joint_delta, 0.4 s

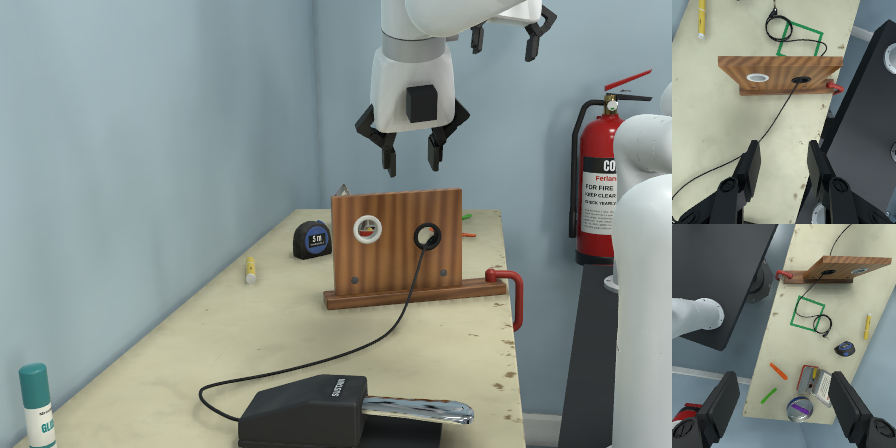R joints 35 -48 -16 122 -1 96 -95, 301 -270 374, 7 23 -97, 88 44 17, 89. L joints 41 -39 -15 144 11 55 -39, 365 133 244, 13 -42 -90, -89 -45 8, 50. Camera 121 1081 373, 34 -91 -22, -94 -34 -4

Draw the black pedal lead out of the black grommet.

L674532324655659214200500
